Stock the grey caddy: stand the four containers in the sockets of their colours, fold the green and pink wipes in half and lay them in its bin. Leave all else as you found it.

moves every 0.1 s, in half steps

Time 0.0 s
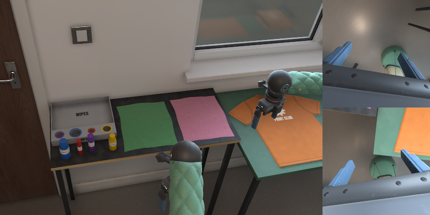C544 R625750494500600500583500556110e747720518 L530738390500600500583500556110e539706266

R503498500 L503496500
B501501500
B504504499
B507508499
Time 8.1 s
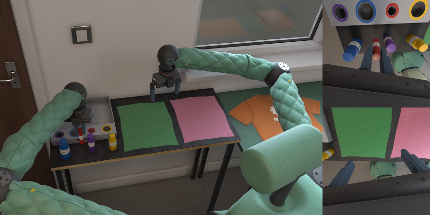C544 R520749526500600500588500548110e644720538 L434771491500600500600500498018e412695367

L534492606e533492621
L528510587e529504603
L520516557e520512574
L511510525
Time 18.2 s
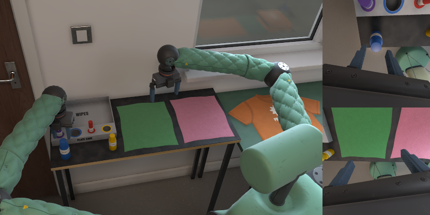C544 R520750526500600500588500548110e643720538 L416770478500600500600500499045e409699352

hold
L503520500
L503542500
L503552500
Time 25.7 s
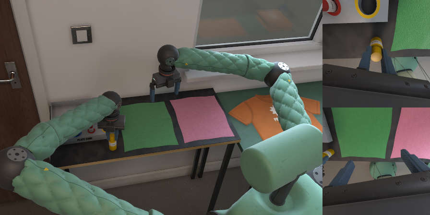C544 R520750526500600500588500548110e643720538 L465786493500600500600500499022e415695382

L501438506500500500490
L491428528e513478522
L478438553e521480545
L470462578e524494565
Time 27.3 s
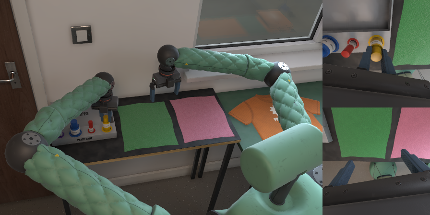C544 R520750526500600500588500548110e643719538 L456780515500600500600500499022e421695396

L503532500e505518524
L504520498e505516521
hold
hold
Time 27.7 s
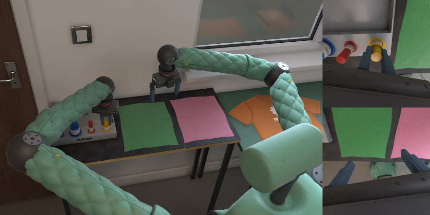C544 R520750526500600500588500548110e643719538 L456785515500600500600500499022e421696397

R504506501500514500496 L501498498500500500517
R506514505500528500491 L501492498
R507520508500534500500 L503464500
R507520508500536500495 L504434501
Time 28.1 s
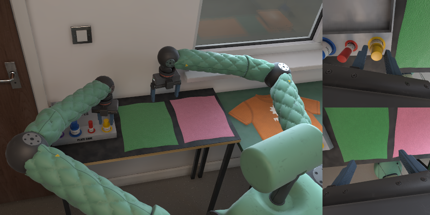C544 R521753527501600500594499533101e644721538 L456782515500600500600500499039e421695396

R507518508500538500500 L512420504500504500500e513476512
R507518508502536501495 L518428509500510500500
R507518508502536501500 L520452510499520502500
R507522508500538500496 L520476510499530502503
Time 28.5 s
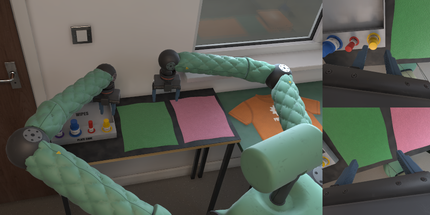C544 R522757529500600500599500510091e646723538 L458769516500600500600500494039e423690396

R505520506500536500500 L523490512500534500500
R505522506500536500495 L527492515500536500500e512510534
R505520506500536500500 L529494514500536500500e514508535
R507518508500536500495 L532494514500536500500e514510535
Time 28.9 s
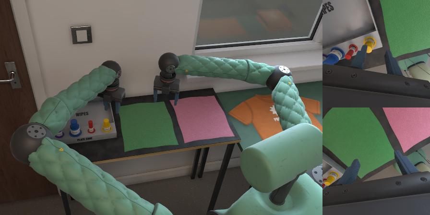C544 R522762531501600500599499483082e647725538 L463767519500600499595500469042e424690400

R507518508502538501500 L529494514500536500500e514514535
R507520508502538501495 L528496516500536500500e514514535
R505520506500536500500 L525498513500536500500
R505520506499536502496 L525500511500536500503
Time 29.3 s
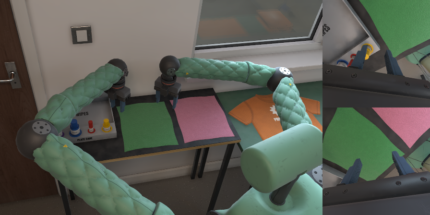C544 R523767533501600500589500454072e648727538 L469767523500600499582500442042e426691405

R505520506500536500500 L521502508500536500500
R508520506500536500495 L520502510502536501500
R506520505500536500500e497512500 L518504509502536501500e510516527
R505520506500536500495 L517508507500536500500e510518527
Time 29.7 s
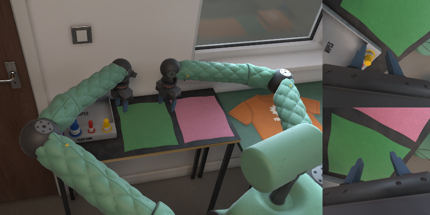C544 R525772535500600500573499432063e650729538 L473768525499600500564500423045e427693408

R504518508502538501500 L520518507500536500500e509524529
R505520506500538500495 L520528510500536500500e511530535
R505520506500536500500 L518536509500536500500e510534534
R505520506500536500495 L512540507500534500500e506538529
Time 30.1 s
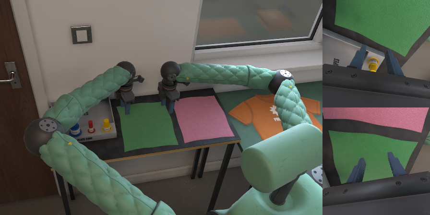C544 R525777536500600500552500415053e651731538 L477774527500600500541500409045e428697412

R505520506500536500500 L507542500500532500500e502538521
R505518506500536500497 L504540498500530500500e501534518
R504516505502532501500 L501524498500518500500
R504514505502526501500 L501506498
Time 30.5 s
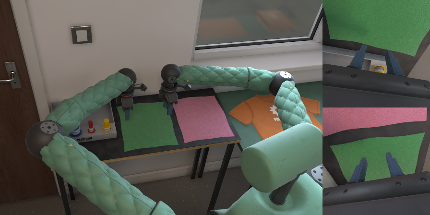C544 R526781538500600500529500404045e652732538 L478783528500600499522499402045e428701414

R504508501500516500500
hold
hold
hold
hold
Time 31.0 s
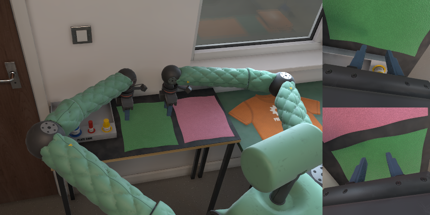C544 R526783538500600500522500402045e653733538 L478783528500600499522500402045e428702414

hold
R500494497 L500496497
L498496496
hold
R502496497
hold
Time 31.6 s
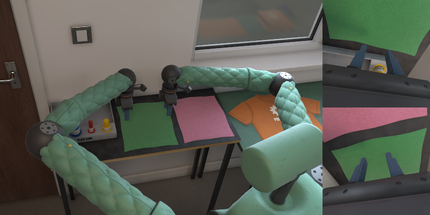C544 R526782538500600500522500402045e653733538 L477782527500600499522500402045e428702413

R501500498 L501502498
R501520498 L503522500
R501544498 L503544500
R501560498 L503560500501502498500e503538520
